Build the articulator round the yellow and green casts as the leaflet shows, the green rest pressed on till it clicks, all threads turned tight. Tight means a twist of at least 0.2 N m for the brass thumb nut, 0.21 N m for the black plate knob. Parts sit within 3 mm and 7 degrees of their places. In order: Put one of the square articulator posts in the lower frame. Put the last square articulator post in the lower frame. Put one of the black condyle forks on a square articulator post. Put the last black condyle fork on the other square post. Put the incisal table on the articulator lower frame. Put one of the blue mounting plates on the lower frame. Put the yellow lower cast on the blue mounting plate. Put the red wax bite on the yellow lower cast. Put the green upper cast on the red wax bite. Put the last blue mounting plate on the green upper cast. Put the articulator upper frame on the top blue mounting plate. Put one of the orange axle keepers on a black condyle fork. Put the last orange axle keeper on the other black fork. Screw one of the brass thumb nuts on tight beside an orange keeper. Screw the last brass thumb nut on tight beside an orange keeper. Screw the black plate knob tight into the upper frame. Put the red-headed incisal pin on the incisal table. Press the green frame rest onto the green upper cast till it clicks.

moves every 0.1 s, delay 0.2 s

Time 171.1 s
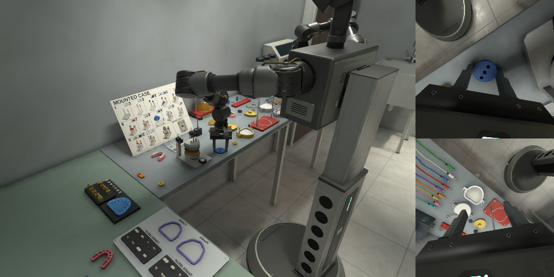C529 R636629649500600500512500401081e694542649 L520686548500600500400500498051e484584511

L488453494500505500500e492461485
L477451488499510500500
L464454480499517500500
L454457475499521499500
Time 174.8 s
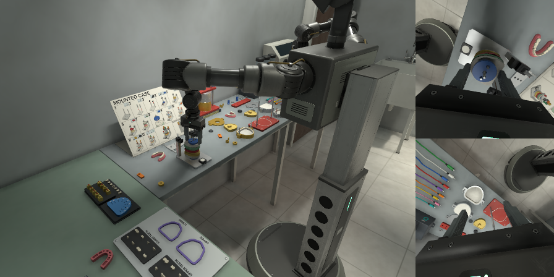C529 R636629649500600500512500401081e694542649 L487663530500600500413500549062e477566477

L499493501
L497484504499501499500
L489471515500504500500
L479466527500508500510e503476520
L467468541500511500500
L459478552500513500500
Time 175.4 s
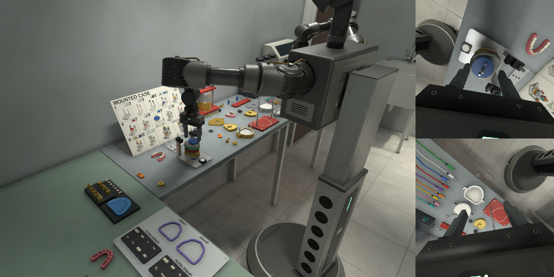C529 R636629649500600500512500401081e694542649 L484656533500600500414500552062e478561480

L456496556500514500500
L458514553500514500500
L468529540500511500500
L478537526501507501500
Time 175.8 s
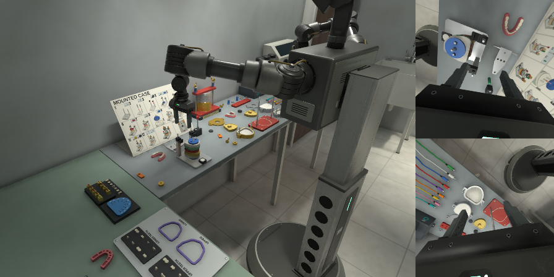C529 R636629649500600500512500401081e694542649 L469650552501600499424501565072e480558500

L489541512
L495544504e503526514
L499545500
L500544500
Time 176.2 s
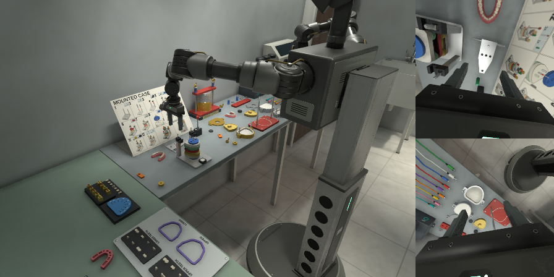C529 R636629649500600500512500401081e694542649 L461663562501600500430501572072e483568511

L500537500500500500500
L500526500
L500513499
L501505499
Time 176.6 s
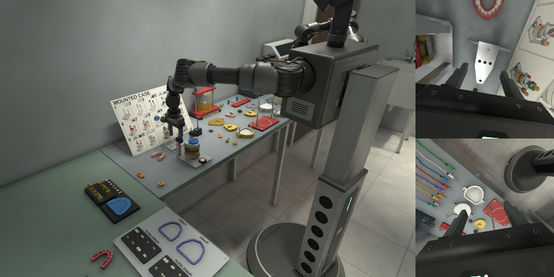C529 R636629649500600500512500401081e694541649 L461679562501600500430501572072e484577515

hold
hold
hold
L500508501
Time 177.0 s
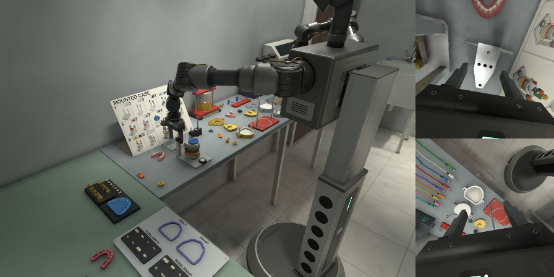C529 R636629649500600500512500401081e694541649 L461681561500600500430500572072e484578515

L501516501
L501521500
L500517499
L500511500
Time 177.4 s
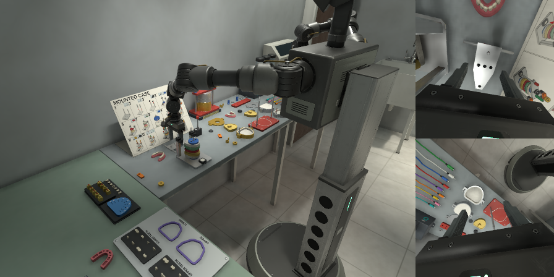C529 R636629649500600500512500401081e694541649 L462685562501600500430501572072e485582516

hold
hold
L500500500500500500460
L500500500500500500460
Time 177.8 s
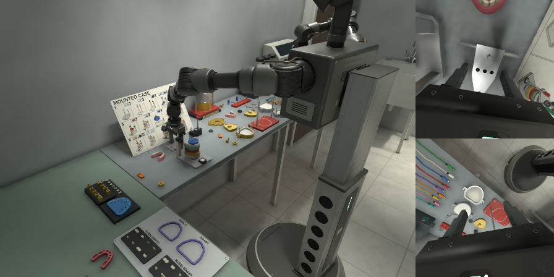C529 R636629649500600500512500401081e694541649 L461688562500600500430500572072e486584517

L500500499500500500460
L501500499500500500460
L500500499500500500460
L500500500500500500490
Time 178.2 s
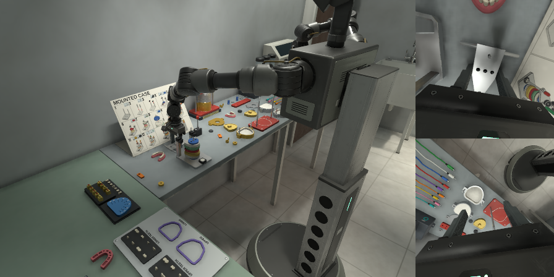C529 R636629649500600500512500401081e694541649 L461688562500600500430500572052e486584517

L500500500500500500490
L500500500500500500490
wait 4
L500492500
L500483500
L500469500
L500458500
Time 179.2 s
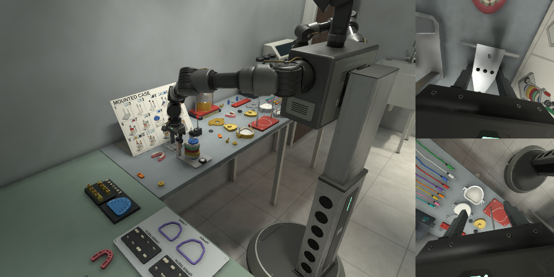C529 R636629649500600500512500401081e694541649 L461687562500600500430500572052e485582516

L500449500e493464490
L500446500e496462491
L501446499e497463490
L502447499500501500500e499465491
